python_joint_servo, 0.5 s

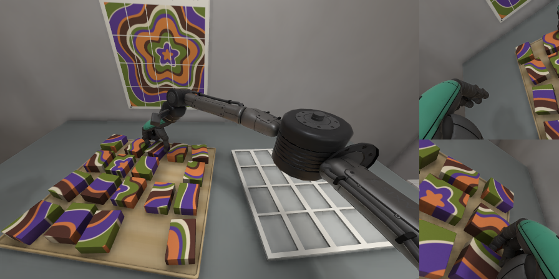R joints 103 5 -93 48 106 -54 -22, 658 84 37, 0 0 -100, 48 87 0, 34, tips 15 13 124, 15 79 126, 6 44 72, -10 40 64, -21 39 58. L joints 126 92 -80 117 89 -87 26, 444 385 225, 0 0 -100, -100 -1 0, 96, tips 15 12 123, 21 -106 124, 4 -106 125, -13 -107 122, -28 -104 102. Torso joints 183. Base. Head -10 23. Camera 182 -16 386, 81 -16 -56, -17 -98 4
right.servo_j([1.795, 0.085, -1.628, 0.838, 1.854, -0.939, -0.391])
right.gripper.move(0.034)
right.move_thumb(0.015, 0.013, 0.124)
right.move_index(0.015, 0.079, 0.126)
right.move_middle(0.006, 0.044, 0.072)
right.move_ring(-0.010, 0.040, 0.064)
right.move_little(-0.021, 0.039, 0.058)
left.servo_j([2.201, 1.605, -1.401, 2.049, 1.552, -1.526, 0.454])
left.gripper.move(0.096)
left.move_thumb(0.015, 0.012, 0.123)
left.move_index(0.021, -0.106, 0.124)
left.move_middle(0.004, -0.106, 0.125)
left.move_ring(-0.013, -0.107, 0.122)
left.move_little(-0.028, -0.104, 0.102)
torso.move(0.183)
base.move(0.000, 0.000, 0.000)
head.move(-0.174, 0.400)

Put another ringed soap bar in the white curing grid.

right.servo_j([1.820, 0.089, -1.613, 0.843, 1.855, -0.967, -0.381])
right.gripper.move(0.018)
right.move_thumb(0.016, 0.029, 0.122)
right.move_index(0.017, 0.064, 0.123)
right.move_middle(0.006, 0.044, 0.067)
right.move_ring(-0.010, 0.040, 0.060)
right.move_little(-0.021, 0.040, 0.055)
left.servo_j([2.201, 1.606, -1.400, 2.050, 1.552, -1.526, 0.454])
